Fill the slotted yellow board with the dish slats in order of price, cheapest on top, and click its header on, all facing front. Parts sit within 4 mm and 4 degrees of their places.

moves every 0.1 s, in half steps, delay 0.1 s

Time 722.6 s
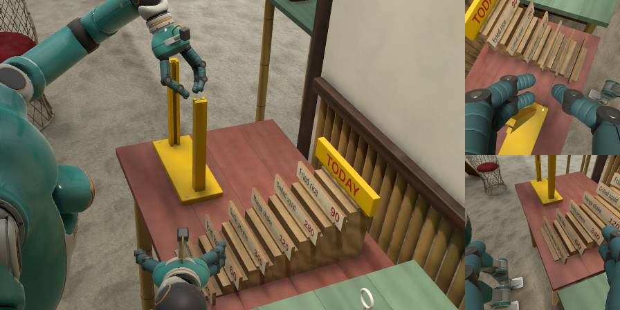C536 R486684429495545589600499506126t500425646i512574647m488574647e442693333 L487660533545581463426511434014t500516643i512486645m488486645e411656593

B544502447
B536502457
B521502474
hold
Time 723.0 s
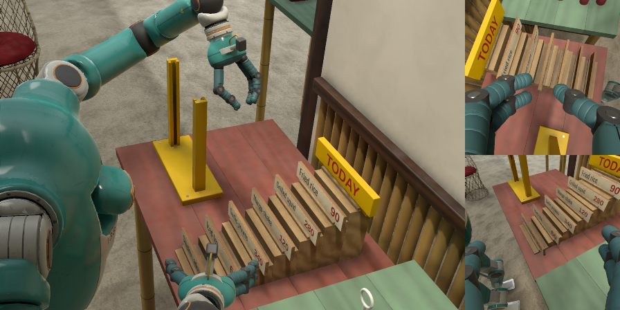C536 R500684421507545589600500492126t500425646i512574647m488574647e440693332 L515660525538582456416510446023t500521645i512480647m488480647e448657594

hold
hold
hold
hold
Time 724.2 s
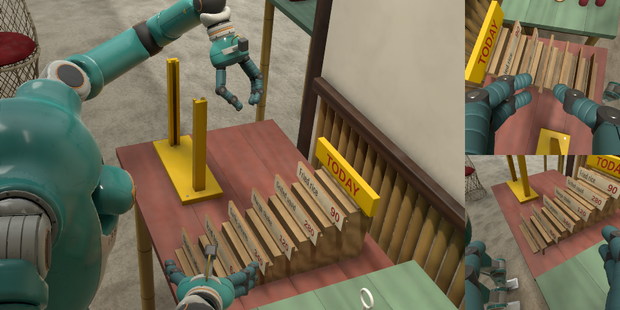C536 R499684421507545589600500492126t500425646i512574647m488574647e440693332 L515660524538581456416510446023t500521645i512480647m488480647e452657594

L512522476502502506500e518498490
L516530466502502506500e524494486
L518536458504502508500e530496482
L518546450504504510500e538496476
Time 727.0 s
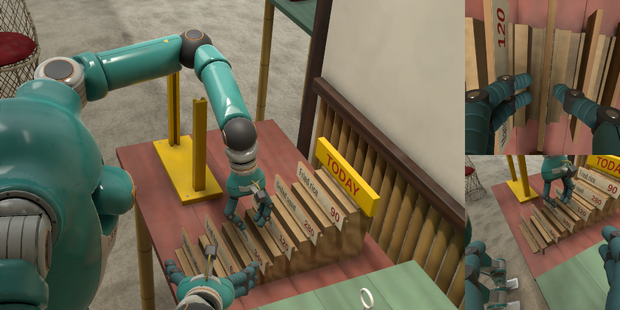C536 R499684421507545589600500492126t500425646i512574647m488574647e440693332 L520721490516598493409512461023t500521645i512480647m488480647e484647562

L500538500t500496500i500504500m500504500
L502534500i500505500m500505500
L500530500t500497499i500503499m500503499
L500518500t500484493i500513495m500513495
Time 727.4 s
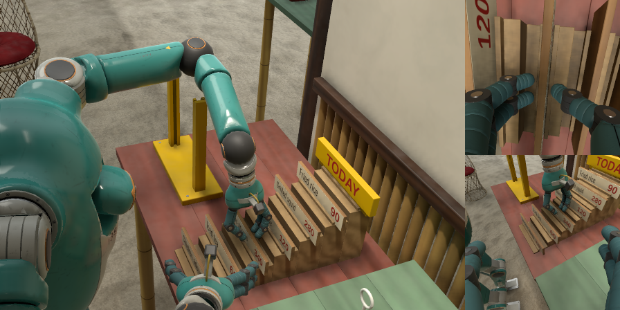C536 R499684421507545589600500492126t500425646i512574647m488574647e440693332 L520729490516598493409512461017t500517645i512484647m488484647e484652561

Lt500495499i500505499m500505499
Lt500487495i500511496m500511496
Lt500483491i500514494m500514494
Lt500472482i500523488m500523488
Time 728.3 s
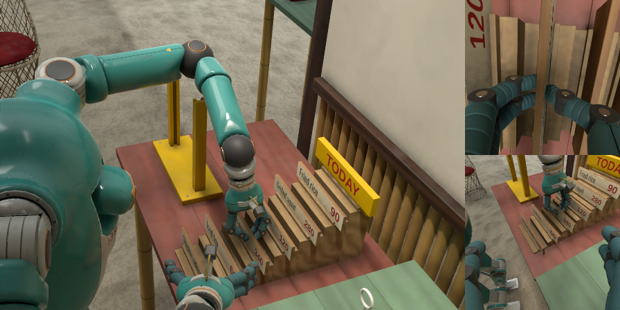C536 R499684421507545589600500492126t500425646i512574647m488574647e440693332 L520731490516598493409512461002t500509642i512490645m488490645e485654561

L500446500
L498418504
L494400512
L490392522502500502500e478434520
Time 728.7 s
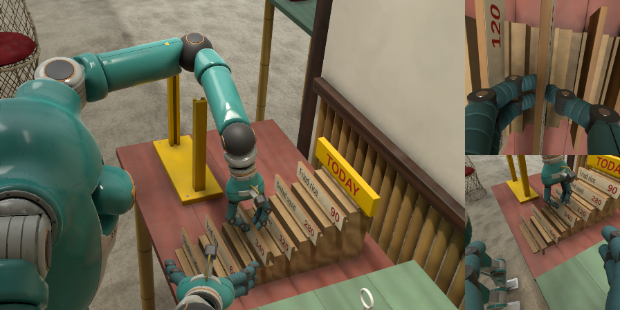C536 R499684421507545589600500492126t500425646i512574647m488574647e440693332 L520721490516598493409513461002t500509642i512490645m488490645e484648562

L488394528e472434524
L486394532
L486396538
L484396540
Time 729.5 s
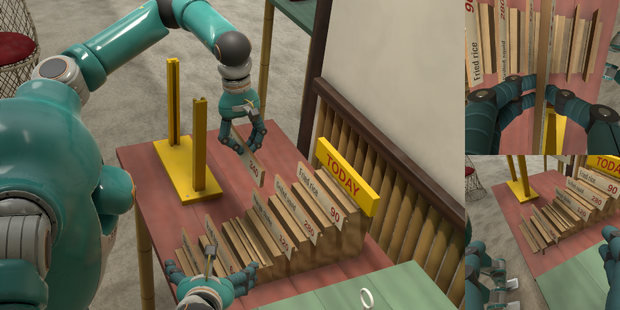C536 R499684421507545589600500492126t500425646i512574647m488574647e440693332 L514676505515599494409512461002t500509642i512490645m488490645e469626574

L465442582e428484552
L459470594e420502561
L455490600e412510561
L453500602e406514557
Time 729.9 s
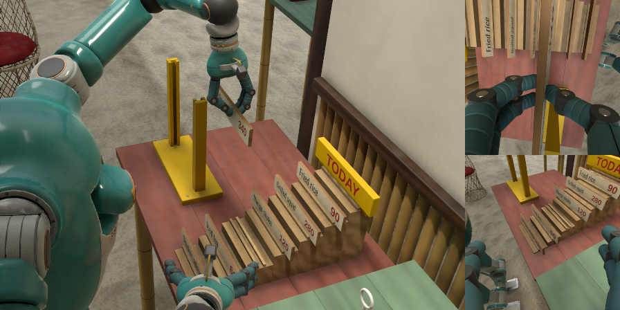C536 R499684421507545589600500492126t500425646i512574647m488574647e440693332 L507663523516599494409512461002t500509642i512490645m488490645e454622585

L453500600500500500500e402512547
L455502600e400512539
L455502600
L457502596
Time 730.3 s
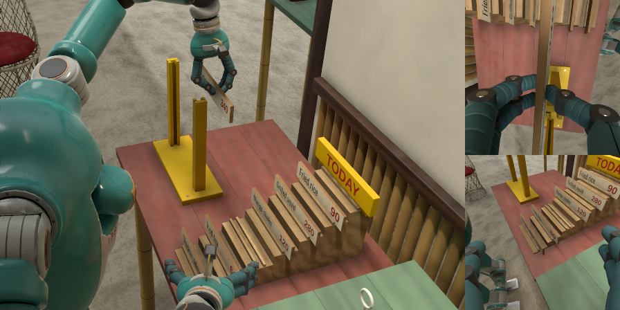C536 R499684421507545589600500492126t500425646i512574647m488574647e440693332 L497663545516599494409512461002t500509642i512490645m488490645e433625596

L459502590
L468502568
L480500544
L492500520
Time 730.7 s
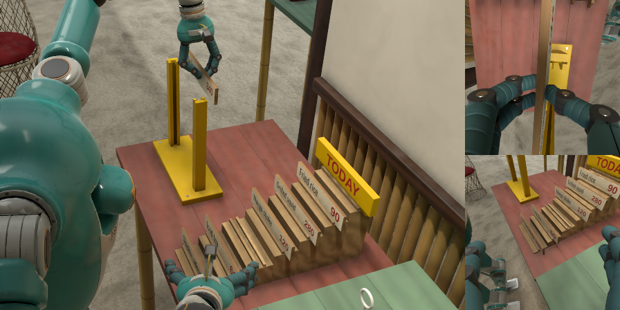C536 R498684421507545589600500492126t500425646i512574647m488574647e440693332 L488664563516599494409512461002t500509642i512490645m488490645e415627599

L498500506
hold
hold
L488502516
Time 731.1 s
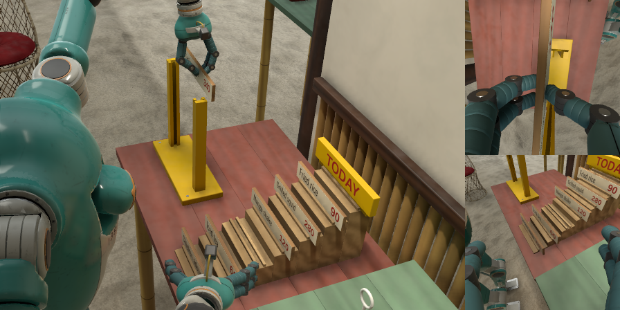C536 R499684421507545589600500492126t500425646i512574647m488574647e440693332 L487664566515599494409512461002t500509642i512490645m488490645e413627599

L474504534
L464506544502498498500
L462508546
L470510536
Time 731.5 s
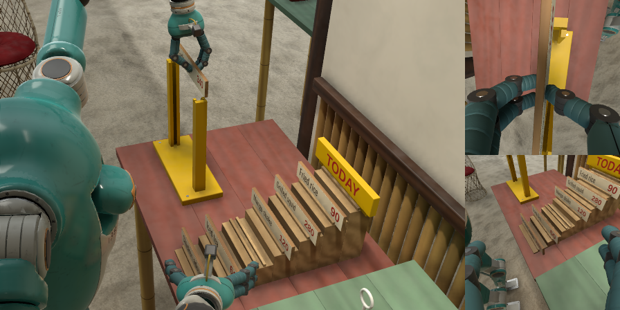C536 R499684421507545589600500492126t500425646i512574647m488574647e440693332 L481665573516599495409513461002t500509642i512490645m488490645e405628599

L482512522502500500500t500471480m500528484
L492516512e486508500
L498520506
L500520502
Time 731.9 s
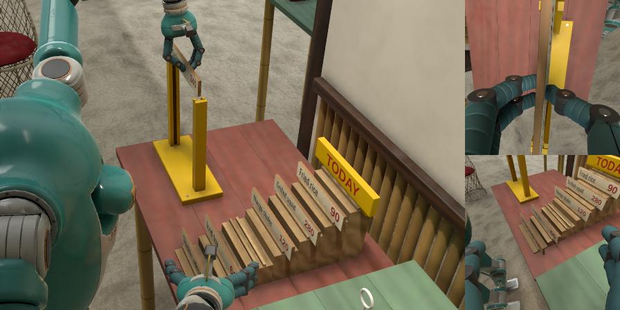C536 R499684421507545589600500492126t500425646i512574647m488574647e440693332 L478668578516599496409513461002t500509642i512490645m488490645e398629598

L498522500
L500520500
L500518502
L500512500
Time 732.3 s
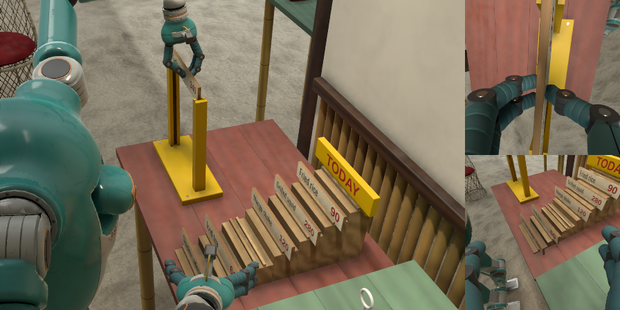C536 R499684421507545589600500492126t500425646i512574647m488574647e440693332 L478673578516599496409513461002t500509642i512490645m488490645e397629598

hold
hold
hold
L500512500t500470479m500527485
L500538502
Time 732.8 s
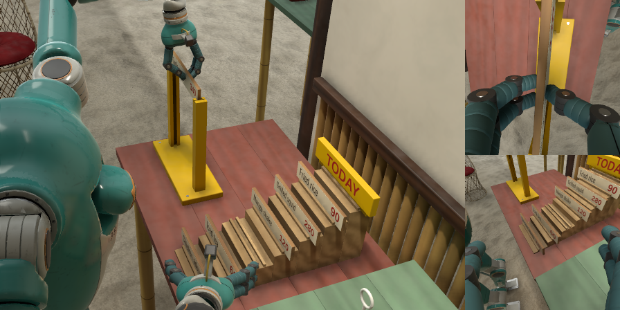C536 R499684421507545589600500492126t500425646i512574647m488574647e440693332 L478674578516599496409513461002t500509642i512490644m488490645e397629598

L500564502
L500584502
L500594502
L500598502
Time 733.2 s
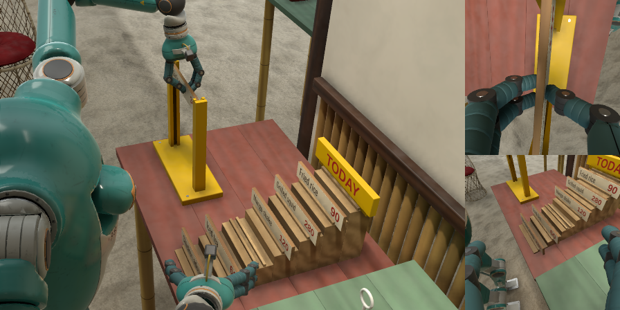C536 R499684421507545589600500492126t500425646i512574647m488574647e440693332 L478686578516599496409513461002t500509642i512490645m488490645e396629598

L500598502
L500598504500498500500
L500598504
L500598504
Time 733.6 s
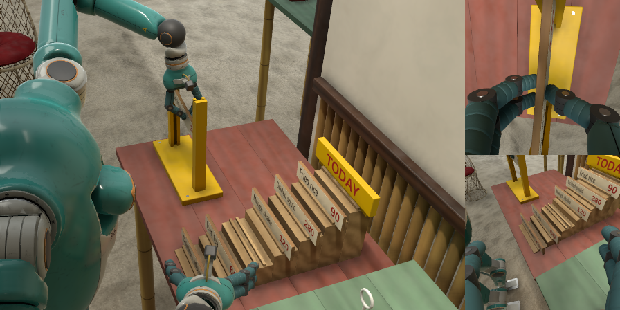C536 R499684421507545589600500492126t500425646i512574647m488574647e440693332 L478707578516599495409513461002t500509642i512490645m488490645e399629598

L500606504
L500612500
L500600498502500502500
L502578496
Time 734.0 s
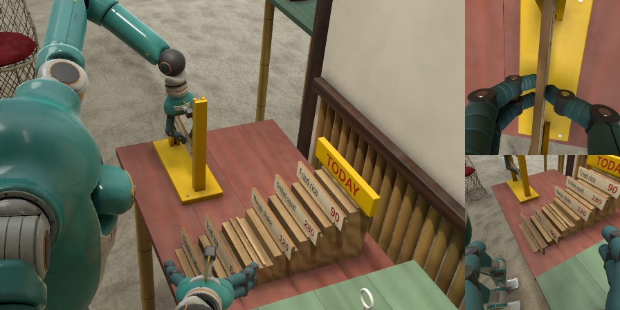C536 R499684421507545589600500492126t500425646i512574647m488574647e440693332 L478727577516599495409513461002t500508641i512490645m488489645e407632600

L502552496
L500532496
L502518496
hold
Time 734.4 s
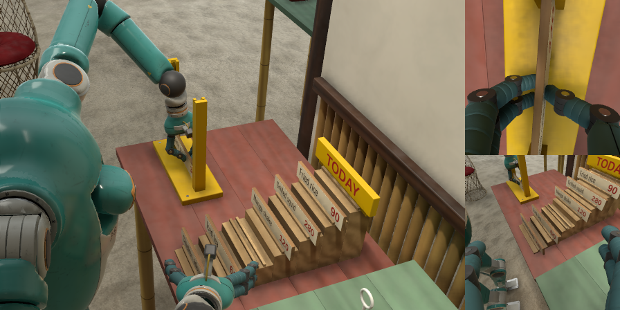C536 R498684421507545589600500492126t500425646i512574647m488574647e440693332 L478740577516599496409513461002t500508641i512489645m488489645e414637602

hold
L500500500500500500500
hold
hold
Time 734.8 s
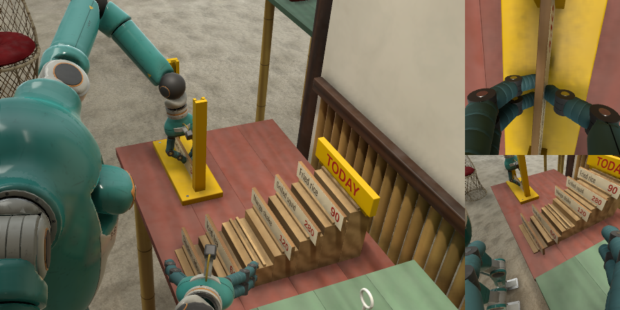C536 R499684421507545589600500492126t500425646i512574647m488574647e440693332 L478741577516599496409513460002t500508641i512489645m488489645e414637602

hold
L500500500500500500500
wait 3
Lt500472482i500526486m500527485
Lt500486492i500513494m500514494
Lt500501500i500501500m500500501
L500484498t500502500i500499500m500499500
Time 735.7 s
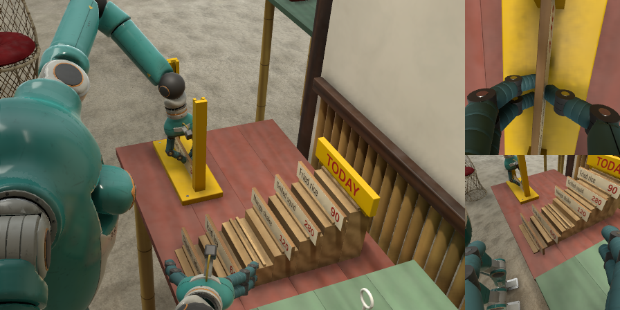C536 R499684421507545589600500492126t500425646i512574647m488574647e440693332 L478741577517598495409513460002t500508641i512489645m488489646e414637602

L502460498502500502500t500502500i500498500m500497500
L502430496t500503500i500497500m500497499
L500406498t500502500
L500392500t500503501i500497500m500496500
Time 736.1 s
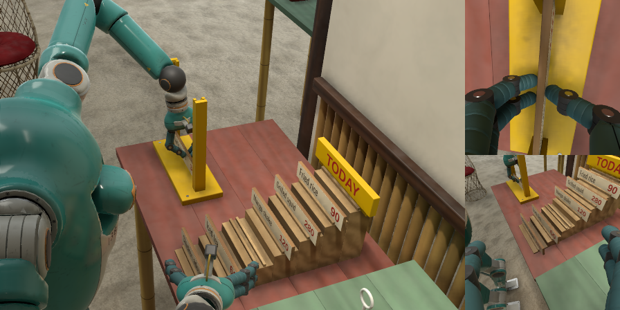C536 R499684421507545589600500492126t500425646i512574647m488574647e440693332 L478733577516599496409513460009t500512642i512486645m488486646e410634601

L500390498t500504502i500496500
L500390498t500506503i500496501m500497501
L500390500m500498501
L500390500492500498500t500504502
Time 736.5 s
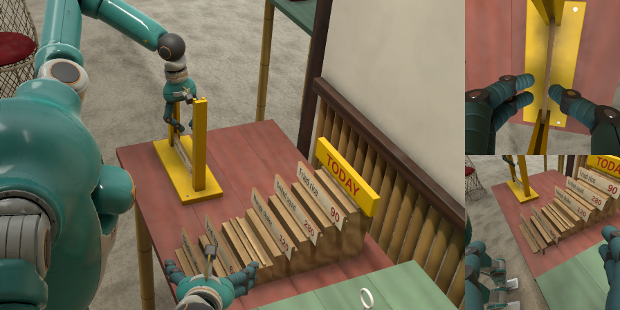C536 R499684421507545589600500492126t500425646i512574647m488574647e440693332 L478710577516599497409513460017t500516644i512482646m488482646e400629598

L500390502482502494500m500499500e462502492
L500390504474502490500i500499500m500499500
L500392502468502488500t500501500
L508398492468502488500
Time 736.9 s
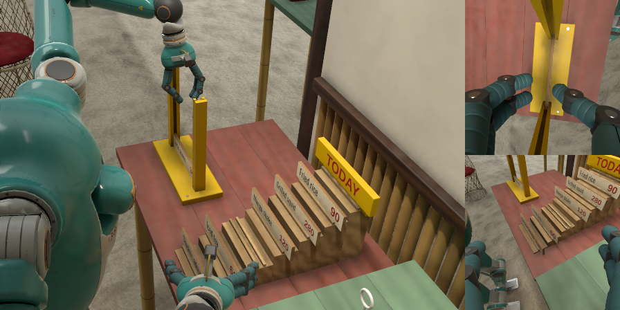C536 R499684421507545589600500492126t500425646i512574647m488574647e440693332 L478686577520597486409513460022t500520645i512481646m488481647e392628597

L522406476470502488500
L542434452476500490500
L560466432482500494500
L569490420488500498500
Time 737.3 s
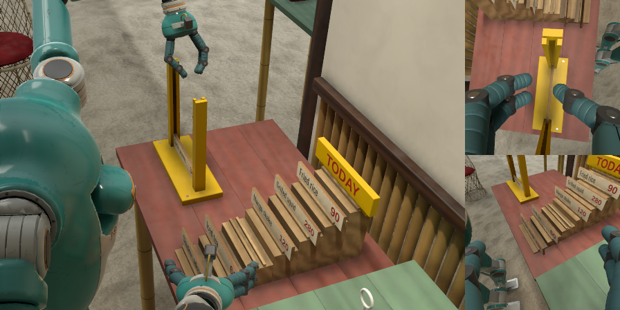C536 R498684421507545589600500492126t500425646i512574647m488574647e440693332 L482667571528590465410511458023t500521645i512480646m488481647e393628597

L571500416492500498500
L571504416494500496500
L569504416494500496500
L569504416494500498500
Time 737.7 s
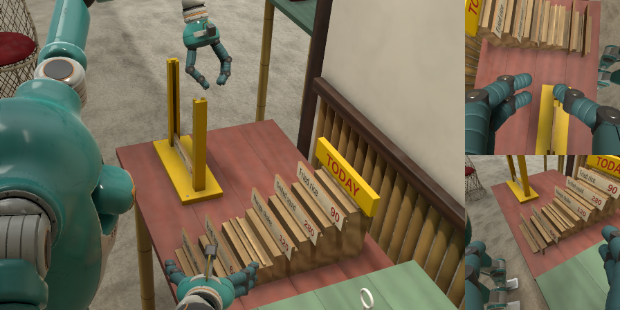C536 R499684421507545589600500492126t500425646i512574647m488574647e440693332 L497666553529587459410510457023t500521645i512480646m488481647e410628599

L571506416494500498500e596500489
L571510416
L571514418
L571524422502498500500
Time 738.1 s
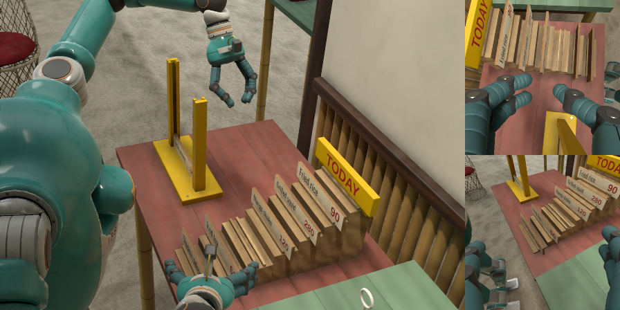C536 R499684421507546589600500492126t500425646i512574647m488574647e440693332 L512667535530585456410509457023t500521645i512480646m488481647e431629597

L571534426506498500500
L572544430510500502500
L570554434514500504500
L566564440518500506500e594506433
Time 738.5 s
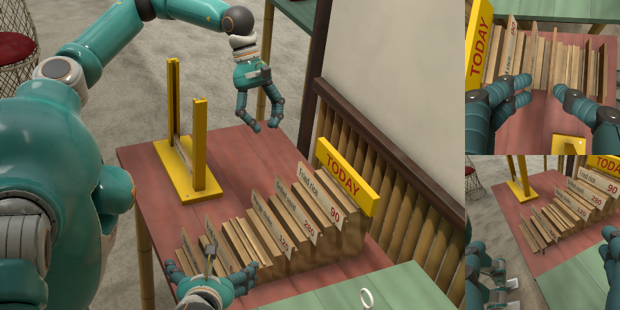C536 R499684421507546589600500492126t500425646i512574647m488574647e440693332 L528674518529587460410510457023t500521645i512480646m488481647e453631589

L564570446522500508500
L560572452522500508500
L556576456524500510500
L546562466520500508500
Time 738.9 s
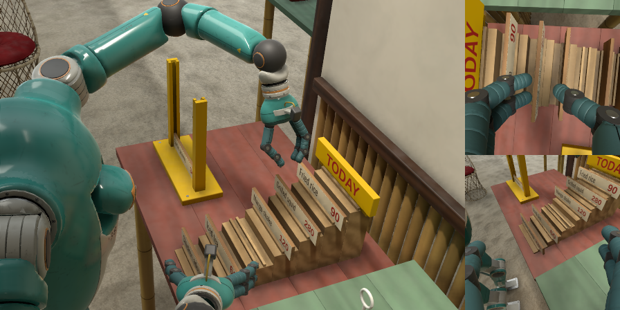C536 R499684421507546589600500492126t500425646i512574647m488574647e440693332 L541689506523593473409511459023t500521645i512480646m488481647e473634573

L532542476514500504500
L516524488508500502500
hold
L500502500
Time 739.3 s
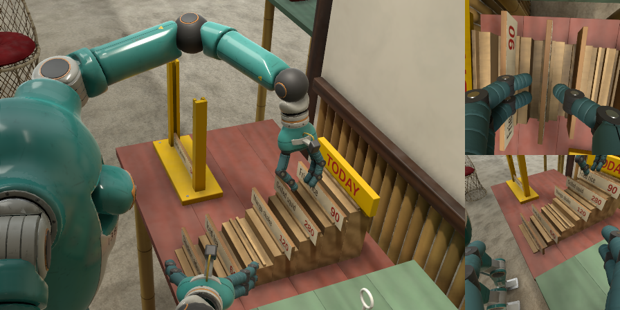C536 R499684421507545589600500492126t500425646i512574647m488574647e440693332 L549699501519597484409511461023t500521645i512480646m488481647e483637561

hold
hold
L500512500
L500530502
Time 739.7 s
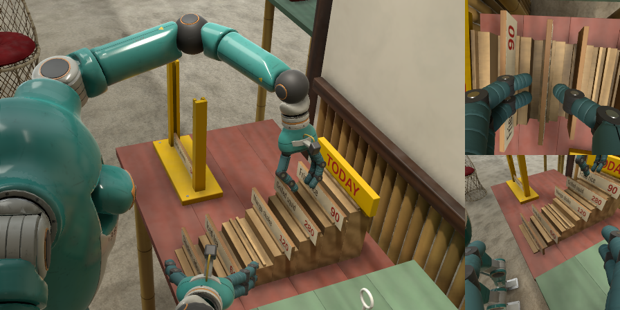C536 R499684421507545589600500492126t500425646i512574647m488574647e440693332 L549699501519597484409511461023t500521645i512480646m488481647e483637560

L500544502
L502548502500498498500
L502544502
L500536500
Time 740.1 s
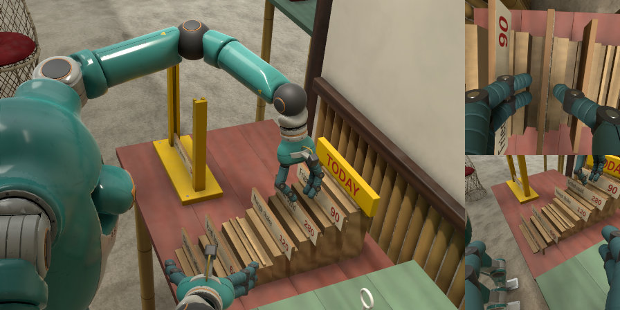C536 R499684421507545589600500492126t500425646i512574647m488574647e440693332 L549709501520597484409512460023t500521645i512480646m488481647e483641561

L500530500
L500530500m500501500
L500528500t500499500i500501500
L500524500t500488496i500509497m500509497
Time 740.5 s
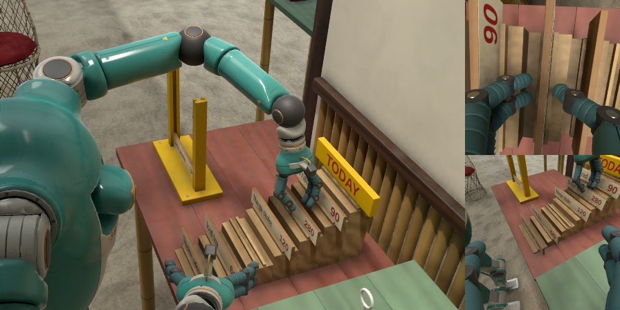C536 R499684421507545589600500492126t500425646i512574647m488574647e440693332 L549715501520597484409512460023t500521645i512480646m488481647e484645561

L500518500t500496500i500504500m500504500e502500496
Lt500490496i500508497m500509497e502496498
Lt500478489i500518493m500518492
Lt500497499i500502499m500503499
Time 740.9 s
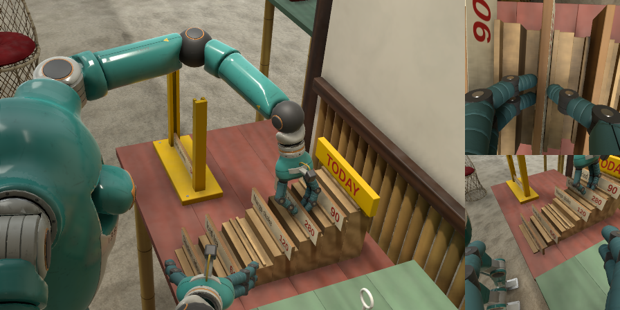C536 R499684421507545589600500492126t500425646i512574647m488574647e440693332 L549718501520597484409512460007t500511643i512488644m488488645e484646560

L500498502t500489496i500508498m500509497
Lt500476486i500519491m500521490
Lt500469478i500526486m500527485
Lt500470479
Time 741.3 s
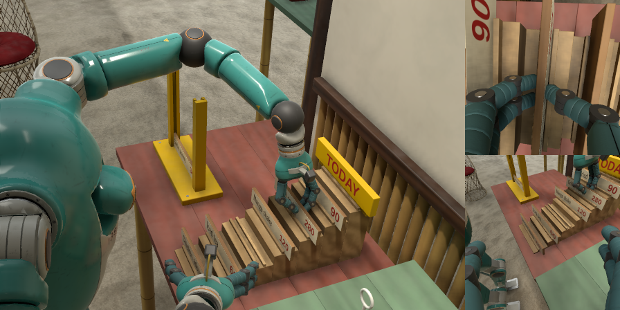C536 R499684421507545589600500492126t500425646i512574647m488574647e440693332 L549718501520597484409512460003t500509642i512489644m488489645e484646561

Lt500469479i500527486m500528485
Lt500470479
hold
hold
L500474500
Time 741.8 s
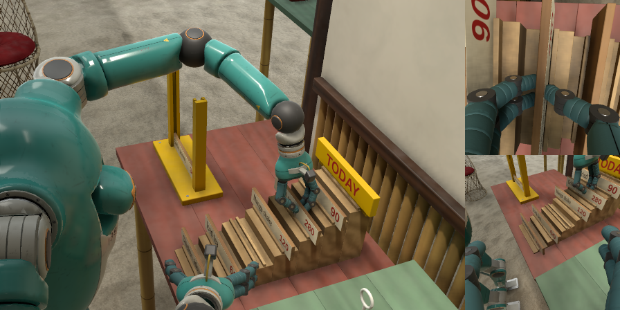C536 R499684421507545589600500492126t500425646i512574647m488574647e440693332 L549718501520597484409512460002t500509642i512490645m488490645e484646561

L498448500502500500500
L492420504
L484406508
L472396516
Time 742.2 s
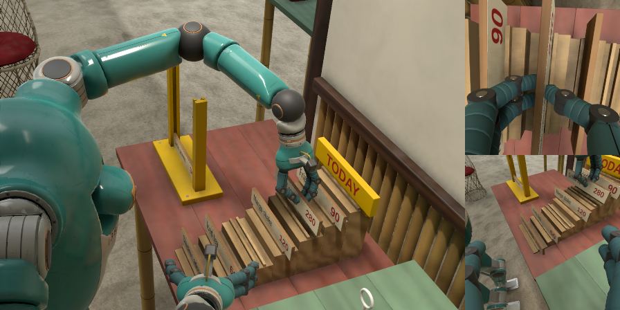C536 R499684421507545589600500492126t500425646i512574647m488574647e440693332 L548709502520597485409512460002t500509642i512490645m488490645e483641562

L462400522500500502500
L454404528
L450408532e456452534
L448412536e450454536
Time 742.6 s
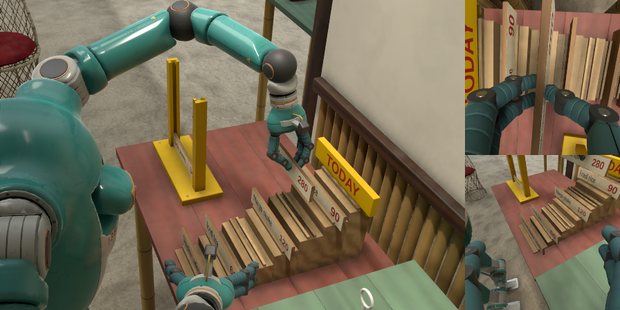C536 R499684421507545589600500492126t500425646i512574647m488574647e440693332 L541687506520597485409512460002t500509642i512490645m488490645e476631568

L444416540e446460538
L440428548
L436438560
L432460570
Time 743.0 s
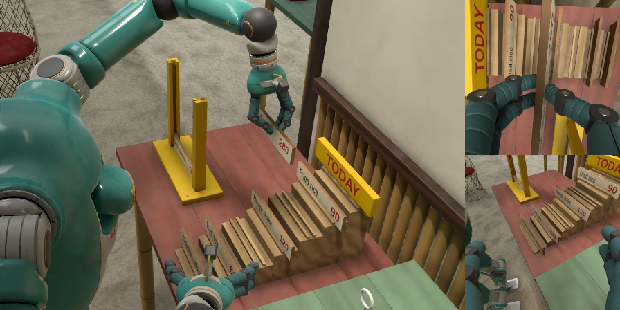C536 R499684421507545589600500492126t500425646i512574647m488574647e440693332 L529669515520597485409512460002t500509642i512490645m488490645e465622576

L431480578
L433494582
L435498586
L433500586
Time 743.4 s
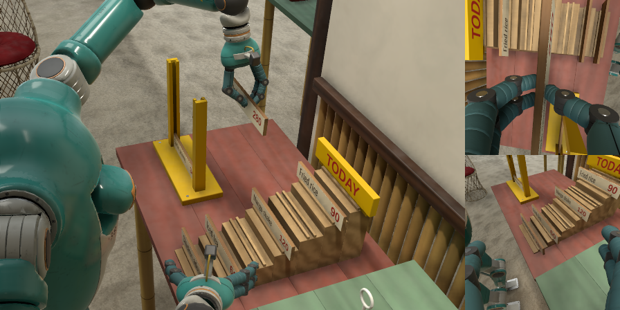C536 R499684421507545589600500492126t500425646i512574647m488574647e440693332 L514663532520597485409512460002t500509642i512490645m488490645e448622589

L433502586
L433502584
L435502584
L437500580
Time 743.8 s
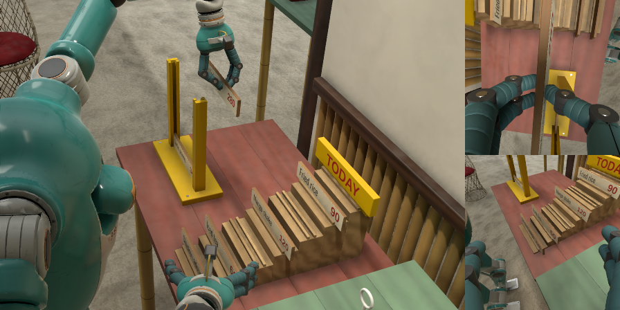C536 R499684421507545589600500492126t500425646i512574647m488574647e440693332 L500664551520597485409512460002t500509642i512490645m488490645e427625597

L440500574500500500500
L454500558
L470500538t500470480i500527484m500528484
L488500518
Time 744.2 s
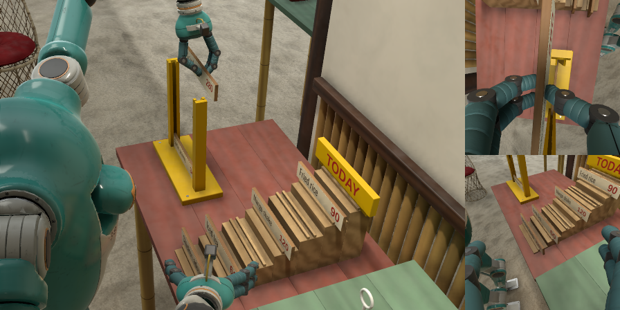C536 R498684421507545589600500492126t500425646i512574647m488574647e440693332 L487664566520597485409512460002t500509642i512490645m488490645e408628599

hold
hold
L500500500
L496500504
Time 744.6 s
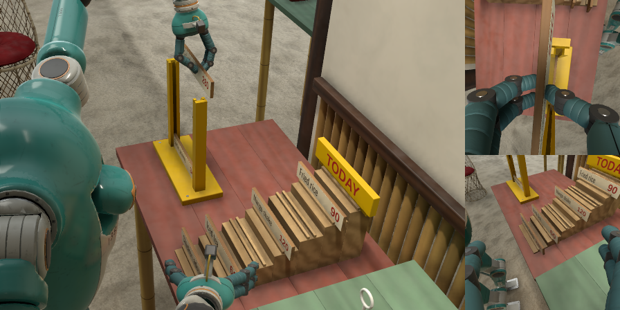C536 R499684421507545589600500492126t500425646i512574647m488574647e440693332 L486664569520597485409512460002t500509642i512490645m488490645e406628599

L482504518
L470508532
L464510538e454514498
L470514534500500498500
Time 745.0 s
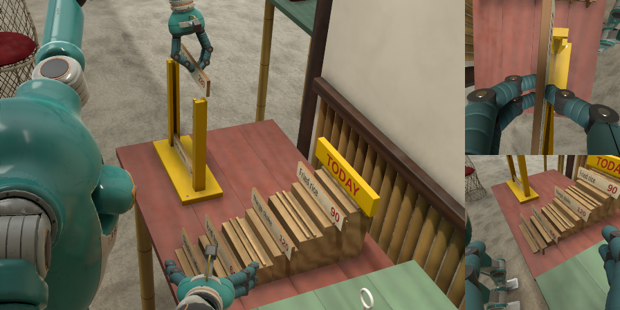C536 R499684421507545589600500492126t500425646i512574647m488574647e440693332 L483665572520597485409512460002t500509642i512490645m488490645e402629599

L480516522
L490522512502500500500
L496522504
L498524500
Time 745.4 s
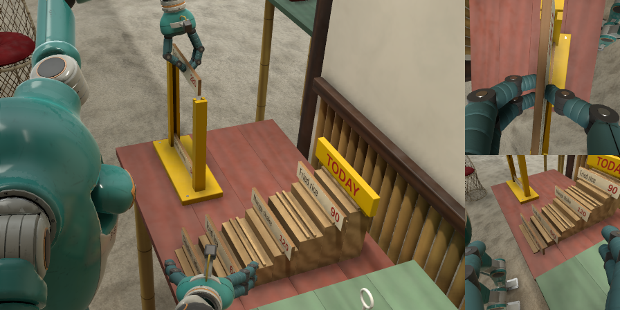C536 R499684421507545589600500492126t500425646i512574647m488574647e440693332 L478668578521597485409513460002t500509642i512490645m488490645e395631598

L500524500
L500520500
L500512500
hold
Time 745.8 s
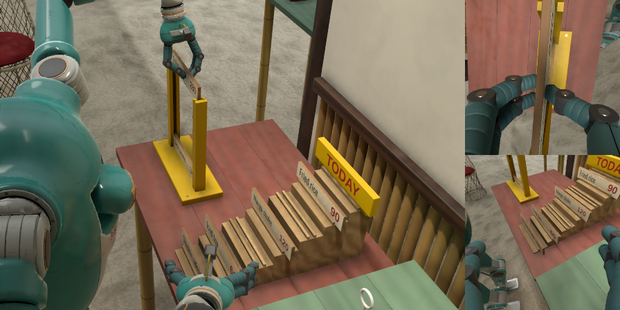C536 R499684421507545589600500492126t500425646i512574647m488574647e440693332 L478673578520597486409513460002t500509642i512490645m488490645e394631598

hold
L500500500
L500504500t500469479i500526486m500527485
L500526500
L500552500
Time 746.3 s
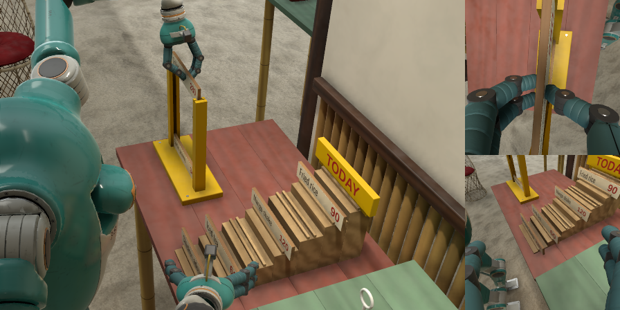C536 R499684421507545589600500492126t500425646i512574647m488574647e440693332 L478674578521597486409513460002t500509642i512490645m488490645e393631598

L500574502
L500588502
L500594502
L500598504
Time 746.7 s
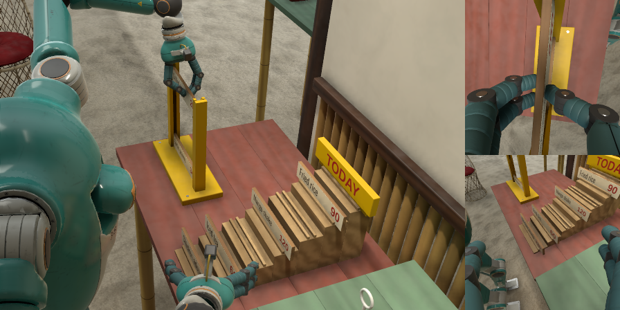C536 R499684421507545589600500492126t500425646i512574647m488574647e440693332 L478688577520597485409513460002t500509642i512489645m488490645e392631598

L500598504500498500500
L500600504
L500606504
L500612502
